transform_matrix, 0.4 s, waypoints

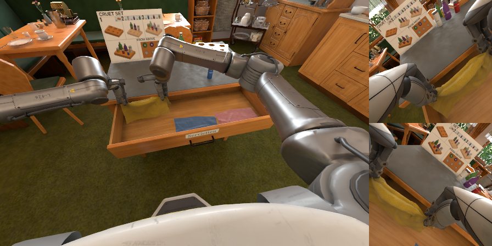R 656 21 824, -7 -1 -100, 99 12 -7, 0, tips 16 39 136, 26 53 136, 4 55 137, -11 51 132. L 645 211 824, -7 0 -100, -100 2 7, 0, tips 17 -42 135, 25 -54 136, 4 -50 134, -11 -51 131. Base. Camera 130 -11 1250, 61 -10 -79, -17 -99 0
right matrix: -0.117 0.990 -0.073 0.656 0.993 0.117 -0.012 0.021 -0.003 -0.074 -0.997 0.824; gripper: 0.000; thumb: 0.016 0.039 0.136; index: 0.026 0.053 0.136; middle: 0.004 0.055 0.137; ring: -0.011 0.051 0.132
left matrix: -0.022 -0.997 -0.074 0.645 -1.000 0.022 0.003 0.211 -0.001 0.074 -0.997 0.824; gripper: 0.000; thumb: 0.017 -0.042 0.135; index: 0.025 -0.054 0.136; middle: 0.004 -0.050 0.134; ring: -0.011 -0.051 0.131
base: 0.000 0.000 0.000

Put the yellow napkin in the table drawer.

right matrix: -0.117 0.955 -0.271 0.571 0.993 0.112 -0.033 0.016 -0.001 -0.273 -0.962 0.722; thumb: 0.021 0.078 0.119; index: 0.020 0.035 0.127; middle: 0.006 0.041 0.130; ring: -0.011 0.052 0.132
left matrix: -0.020 -0.961 -0.274 0.560 -1.000 0.020 0.005 0.206 0.000 0.274 -0.962 0.722; thumb: 0.021 -0.076 0.119; index: 0.020 -0.034 0.126; middle: 0.005 -0.042 0.130; ring: -0.011 -0.052 0.131
